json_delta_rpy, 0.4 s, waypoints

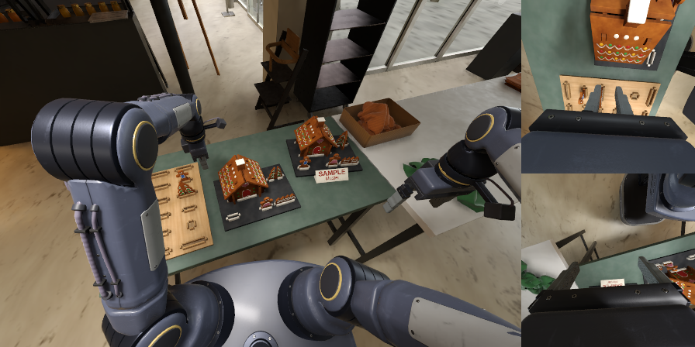R 215 -394 1119, 0 0 -100, 0 100 0, 110. L 504 136 1004, 0 0 -100, -98 -21 0, 26. Base. Camera 45 -10 1537, 59 -7 -81, -12 -99 0

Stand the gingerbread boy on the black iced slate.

{"right": {"position": {"x": 0.0, "y": 0.1, "z": 0.0}}, "left": {"position": {"x": 55.8, "y": 110.4, "z": -31.3}, "rotation": {"roll": 0.1, "pitch": -0.2, "yaw": 0.0}}, "base": {"forward": 0.1, "left": -0.2, "turn_left": 0.0}}
